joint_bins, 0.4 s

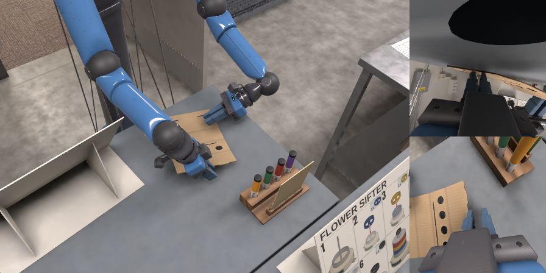R joints 9 21 75 27 -84 -67, 620 -198 952, 27 42 -87, 85 -53 1, 20. L joints -10 27 45 54 -99 63, 464 -30 921, -45 -73 -51, 85 -53 1, 12. Torso joints 804. Base. Camera 996 -664 1853, -41 48 -78, 74 68 2

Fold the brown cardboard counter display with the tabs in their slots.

126 123 157 127 108 141 55 128 128 128 128 128 128 32 128 128 128 128
